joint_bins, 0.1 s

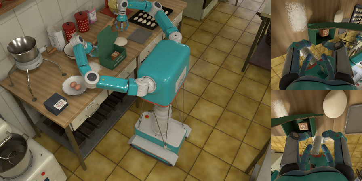R joints 102 58 -60 85 -69 104 23, 489 -196 232, 2 16 -99, -83 -54 -11, 42, tips 0 -28 123, 28 0 122, 0 28 123, -28 0 123. L joints 96 53 -56 72 -58 89 -3, 531 137 231, -6 -58 -81, 64 -65 41, 42, tips 0 28 123, 28 0 123, 0 -28 123, -28 0 124. Torso joints 338. Base. Camera -468 1211 1446, 34 -56 -76, -87 -49 -3

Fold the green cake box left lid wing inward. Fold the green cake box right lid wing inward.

127 123 127 115 123 128 113 66 128 128 128 129 128 128 128 129 128 127 128 128 130 119 126 113 125 130 121 85 128 128 128 128 128 128 128 128 128 128 128 128 128 128 128 128
